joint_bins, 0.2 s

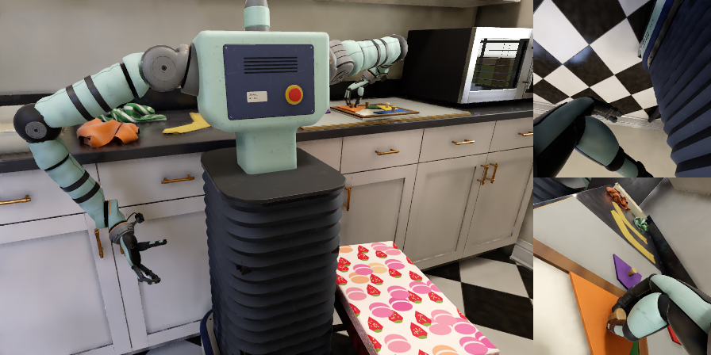R joints 58 95 -71 57 -59 98 48, 427 -568 954, 2 5 -100, 37 93 6, 7, tips 13 28 104, 17 48 105, 3 47 105. L joints 1 74 -74 100 -95 63 -128, -40 306 670, -59 -81 -3, 38 -31 87, 81, tips 13 10 103, 18 -89 104, 3 -89 105. Torso joints 231. Base. Camera -840 304 1201, 87 -32 -37, -35 -94 0

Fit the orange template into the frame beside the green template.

127 127 128 128 129 127 128 0 128 128 128 128 128 128 128 128 128 128 128 128 128 128 128 128 255 128 128 128 128 128 128 128 128 128 128 128 128 128
